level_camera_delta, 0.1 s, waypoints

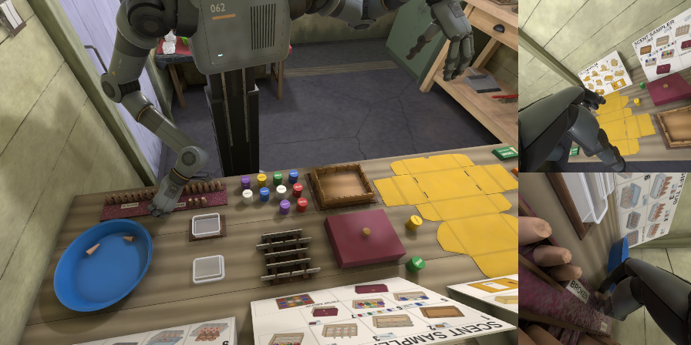R -339 707 409, -70 72 7, -11 -1 -99, 1, tips 16 33 123, 24 58 125, 6 44 72, -13 40 64. L 442 325 615, 1 100 -1, -50 1 86, 96, tips 17 13 122, 29 -106 123, 6 -107 125, -18 -107 121. Base. Camera 1551, 0 78 62, 100 1 0

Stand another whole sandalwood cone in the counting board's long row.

R500497500500500500499t501504499i500497499m500500498r500500500 L500500500500502501500 B500500500
